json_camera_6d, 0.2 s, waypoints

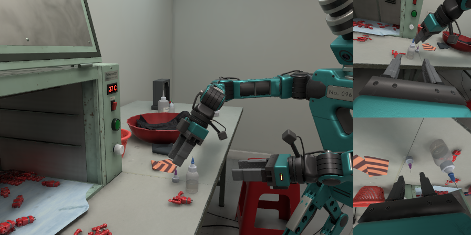R -3 123 901, -52 85 4, 28 22 -93, 41. L 166 137 780, -89 9 45, 43 -20 88, 56. Camera 1150, 1 -97 -23
{"right": {"position": [-0.003, 0.123, 0.901], "rotation": [0.804, 0.475, 0.358, 0.284, 0.223, -0.933], "gripper": 0.041}, "left": {"position": [0.166, 0.137, 0.780], "rotation": [-0.174, -0.975, -0.139, 0.430, -0.202, 0.880], "gripper": 0.056}}

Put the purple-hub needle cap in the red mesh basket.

{"right": {"position": [-0.003, 0.140, 0.905], "rotation": [0.804, 0.475, 0.357, 0.283, 0.223, -0.933], "gripper": 0.041}, "left": {"position": [0.166, 0.137, 0.780], "rotation": [-0.174, -0.975, -0.140, 0.430, -0.203, 0.880], "gripper": 0.056}}
